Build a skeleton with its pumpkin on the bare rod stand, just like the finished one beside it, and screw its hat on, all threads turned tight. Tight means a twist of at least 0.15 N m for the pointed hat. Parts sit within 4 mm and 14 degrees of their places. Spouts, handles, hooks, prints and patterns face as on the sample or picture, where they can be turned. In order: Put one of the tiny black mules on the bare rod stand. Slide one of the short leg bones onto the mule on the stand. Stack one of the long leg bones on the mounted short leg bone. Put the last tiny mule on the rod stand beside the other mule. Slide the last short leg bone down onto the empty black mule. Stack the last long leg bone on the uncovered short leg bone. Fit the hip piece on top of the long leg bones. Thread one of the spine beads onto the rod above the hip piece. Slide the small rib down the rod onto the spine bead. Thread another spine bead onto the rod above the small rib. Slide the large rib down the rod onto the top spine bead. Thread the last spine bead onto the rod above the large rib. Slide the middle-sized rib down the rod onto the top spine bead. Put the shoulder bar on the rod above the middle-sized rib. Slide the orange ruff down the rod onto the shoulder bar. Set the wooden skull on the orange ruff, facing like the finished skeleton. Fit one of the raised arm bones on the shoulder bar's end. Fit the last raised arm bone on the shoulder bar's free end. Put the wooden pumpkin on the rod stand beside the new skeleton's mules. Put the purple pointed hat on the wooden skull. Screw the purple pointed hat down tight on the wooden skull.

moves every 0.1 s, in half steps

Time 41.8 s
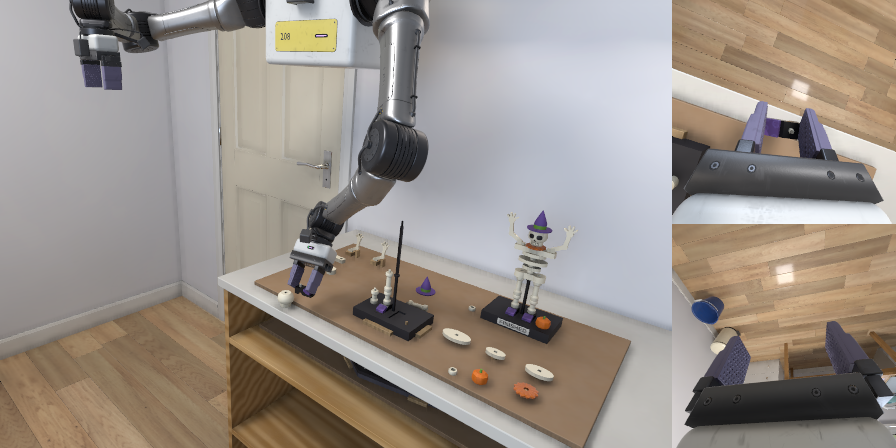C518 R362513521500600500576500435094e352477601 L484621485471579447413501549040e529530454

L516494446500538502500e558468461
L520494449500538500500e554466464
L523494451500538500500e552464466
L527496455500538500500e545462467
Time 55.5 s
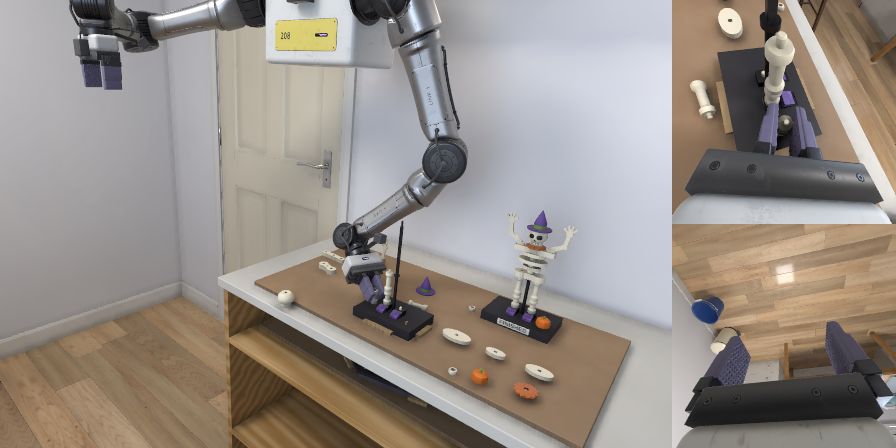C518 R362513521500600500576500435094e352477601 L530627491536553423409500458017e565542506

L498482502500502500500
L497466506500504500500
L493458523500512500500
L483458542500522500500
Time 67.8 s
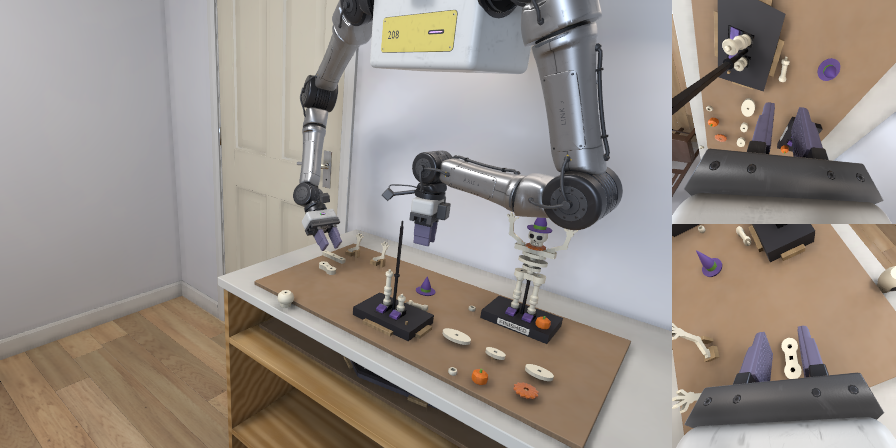C518 R501617548543562434416499445034e486513611 L556592499500600500552500585025e608544436

hold
hold
hold
hold
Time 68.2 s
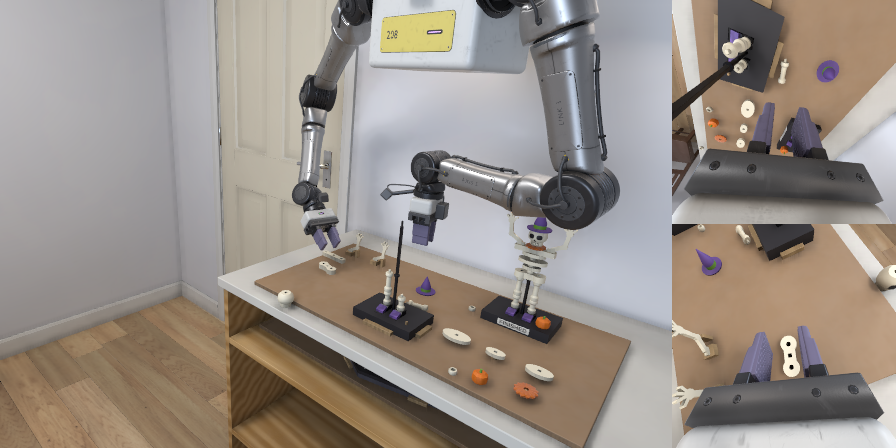C518 R501617549543562434416499445034e486513612 L556592499500600500552500585025e608544436

R500514500 L500514500e487502489
R500530500 L500534500e469506479
R498534500 L500556498e457508473
R498530502 L498572500e462508482
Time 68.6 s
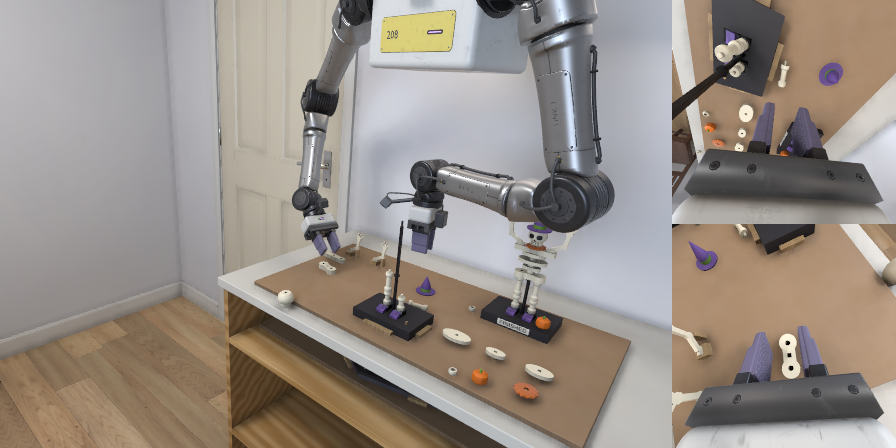C518 R501621549543561434416499445034e488517609 L556597499499600500552501585025e602545432

R498518502502498500500 L498584502
L500590502
L500586500
L498576500
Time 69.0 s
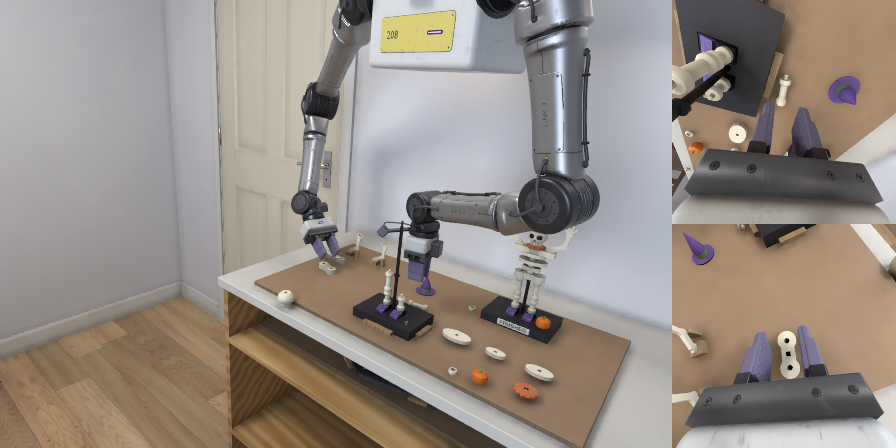C518 R501624549544562435417500445034e488519607 L556616499500600499552501585025e597546434

L500556500
L500536500
L500518500
hold
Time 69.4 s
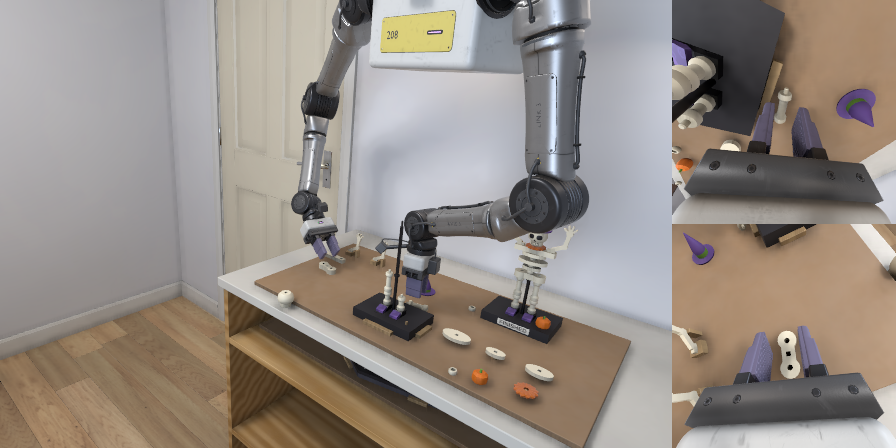C518 R501624549544562435417500445034e488519607 L556627499500600500552500585025e595547436

hold
hold
L500514498
L500530498
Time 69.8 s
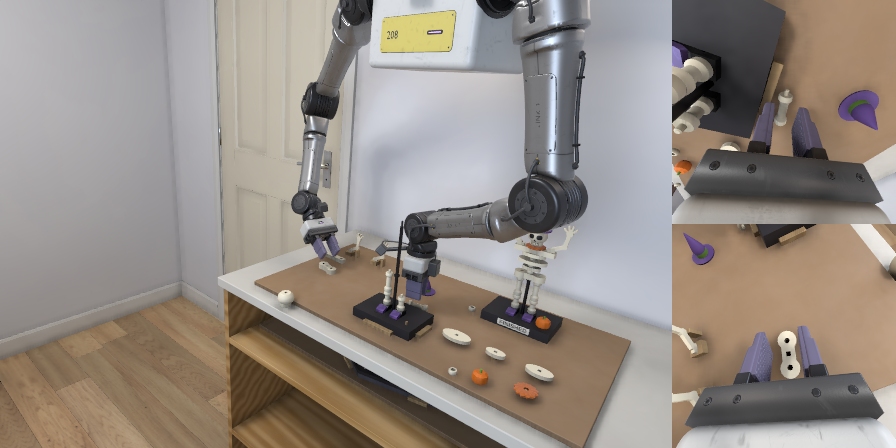C518 R501624549544562435417500445034e488519607 L556628499500600500552500585025e595547436

L500534500
L502530502
L502518502500510498500
L502506504500522498500
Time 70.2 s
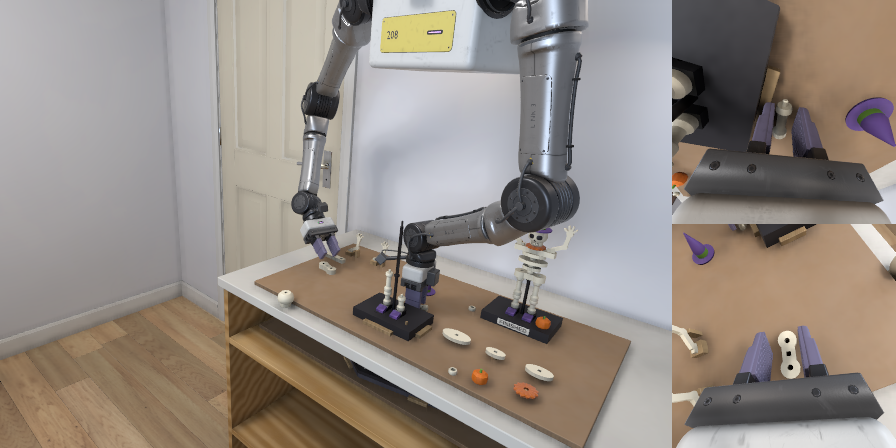C518 R501624549544562435417500445034e488519607 L556635499500600500557500582025e592548439

L503500506500528500500
L507500507500528500500e470500485
L504502504500524500500e458500481
L500502502500520500500e460500482
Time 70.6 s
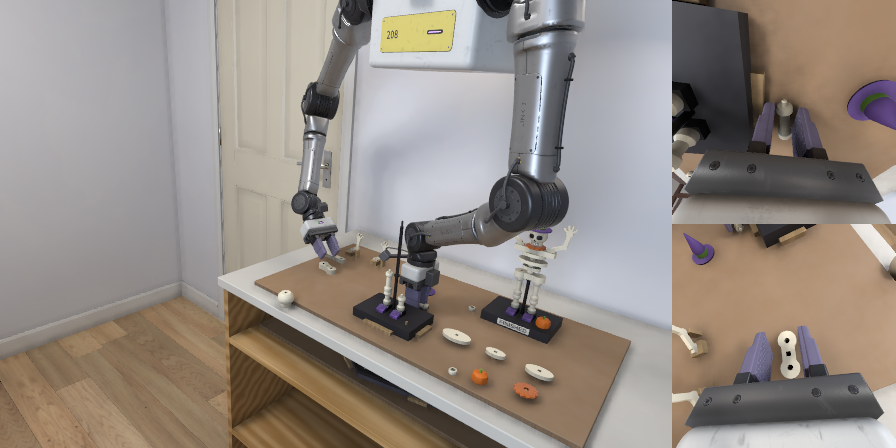C518 R501624549544562435417500445034e488519607 L557635500500600500570500571025e586548436

L502506502502512500500e469500491
L504512502
L500510500e482500500
L502506502e482502498
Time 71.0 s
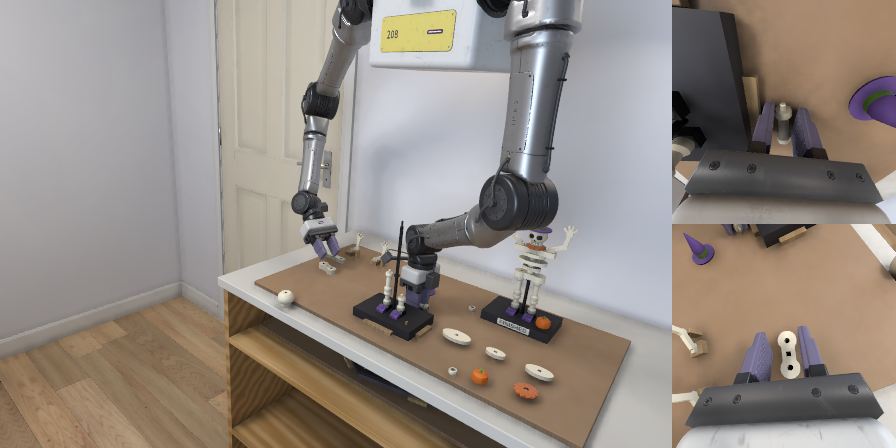C518 R501624549544562435417500445034e488519607 L557637501500600500574500567025e581548435

hold
L500502500
L500500500
L500500500500500500475
hold
L500500500
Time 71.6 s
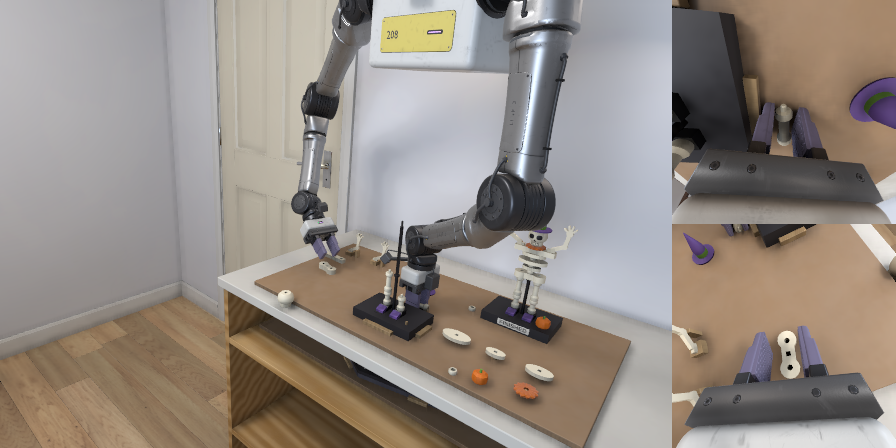C518 R501624549544562435417500445034e488519607 L557637501500600500574500567025e580548435

hold
hold
hold
hold
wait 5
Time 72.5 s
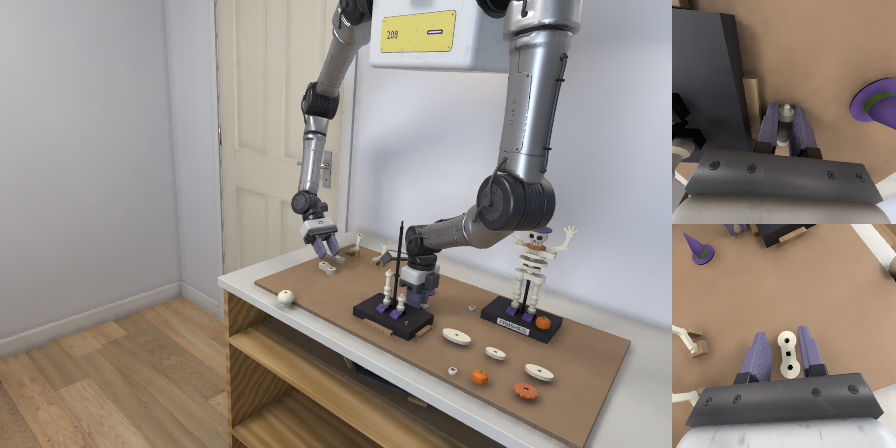C518 R501624549544562435417500445034e488519607 L557637501500600500574500567016e580548435

L500484500500500502500
L498470500501500506500
L496466496506500515500
L493466495511500525500
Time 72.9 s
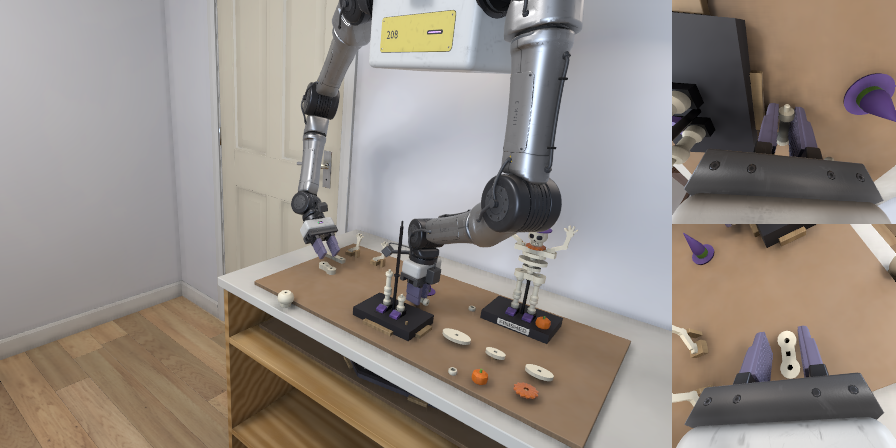C518 R501624549544562435417500445034e488519607 L556632501494600502574503567016e581547431

L491468493512498531500
L489470493514496533500
L489472493516496532500
L491474489516496532500
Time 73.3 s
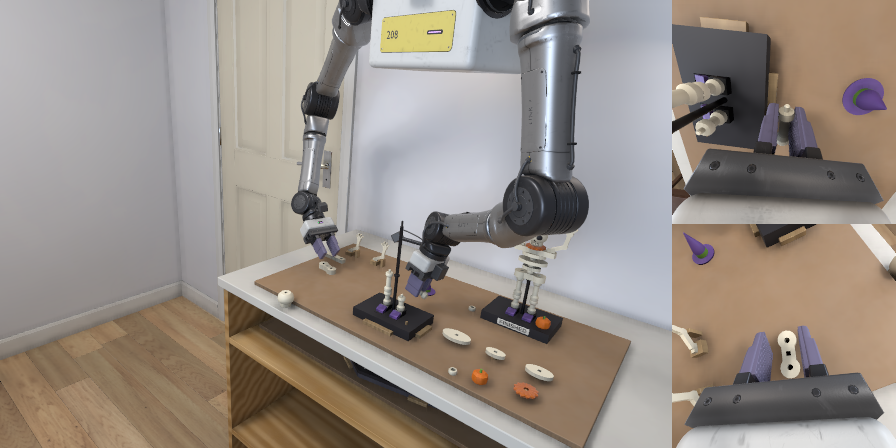C518 R501624549544562435417500445034e488519607 L555626499474596510571512569016e588545423

L488476487516496532500
L488476487518496532500
L488476485520496532500
L488478485522496532500
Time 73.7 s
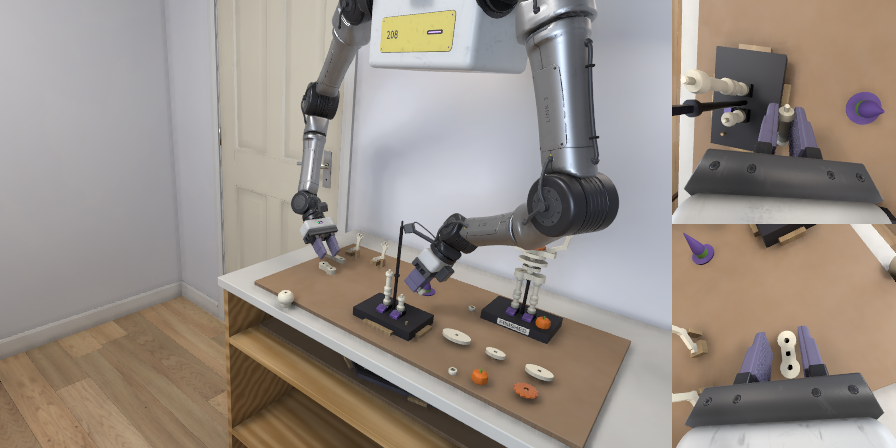C518 R501624549544562435417500445034e488519607 L552620496451585521565519573016e596542417

L488480485524498532500
L488480483523498530500
L490480481523500528500
L490482481525500527500
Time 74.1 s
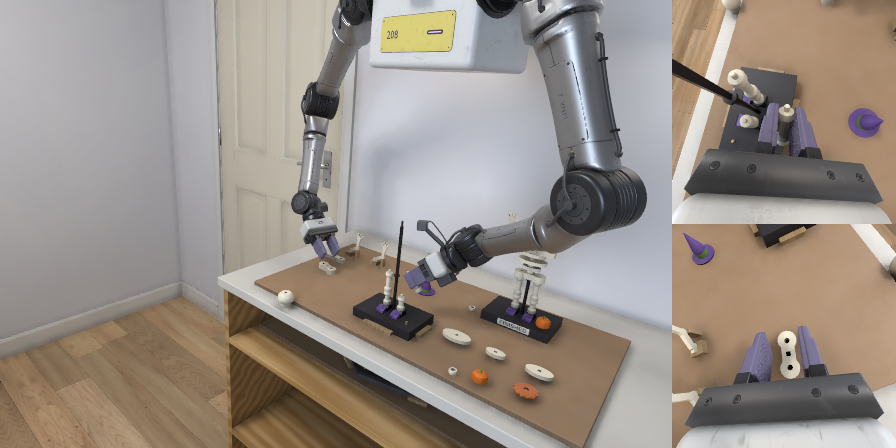C518 R501624549544562435417500445034e488519607 L549615492432565534559520579016e602539413

L490482481527502527500
L490482481527504527500e475494473
L490482479527506525500
L492482479529508525500
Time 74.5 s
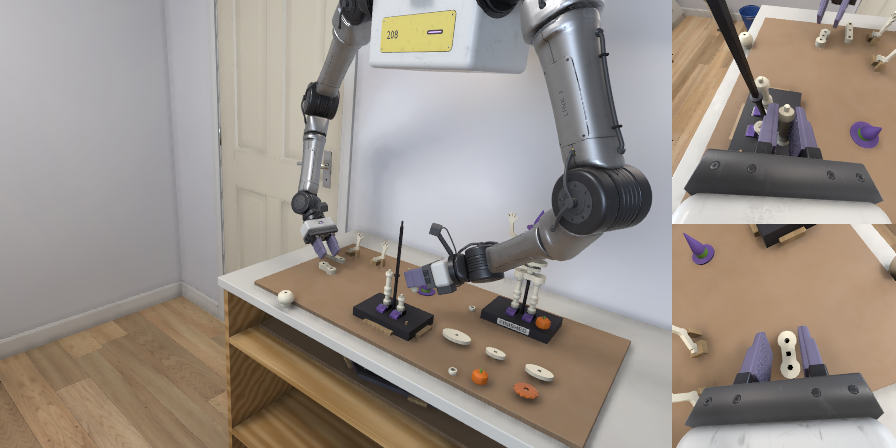C518 R501624549543562435417500445034e488519607 L547612488422542547557516581016e599538407

L494482479529510523500
L492480479527512523500
L492482479523510522500
L492486483518508518500
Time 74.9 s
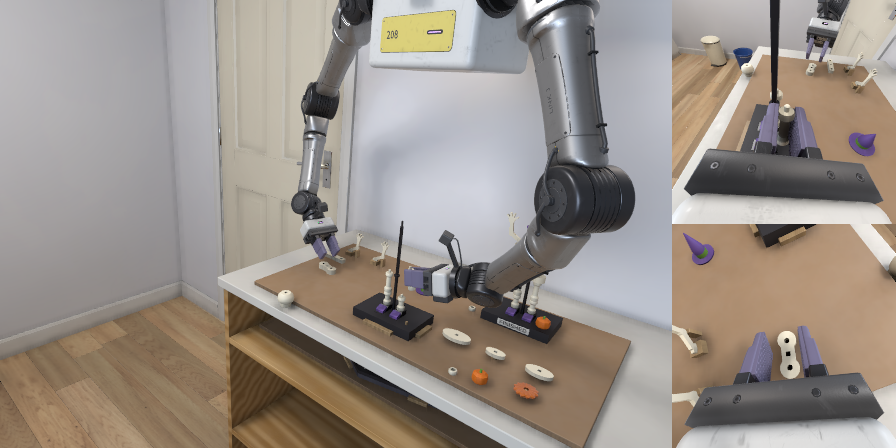C518 R501624549543562435417500445034e488519607 L546608484421520558561511579016e590537403

L492492487514508513500
L491496489511506509500
L489502495509504509500
L488508501507504509500
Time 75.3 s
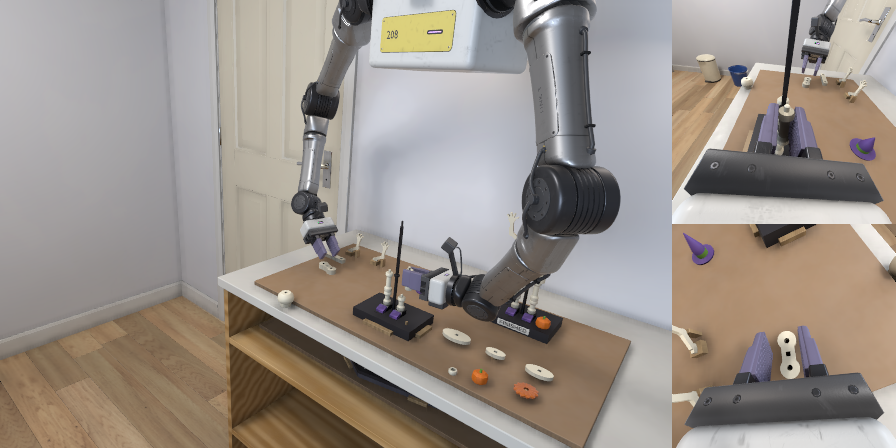C518 R501624549544562435417500445034e488519607 L544607481423506564564509576016e585538404

L489512505507504507500
L491514507507502505500
L495510507
hold
